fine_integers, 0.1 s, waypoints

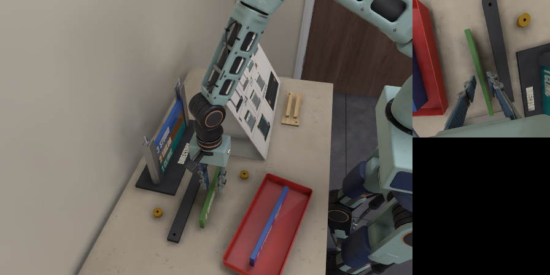R 495 133 48, 0 1 -100, 100 0 0, 32. Base. Camera 309 646 812, 24 -65 -72, -96 -29 -7
49510,13294,4802,-22133,-22179,-57,3183,0,0,0

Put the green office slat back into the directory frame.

49516,13334,4544,-22204,-22272,-141,3185,-9,-31,2
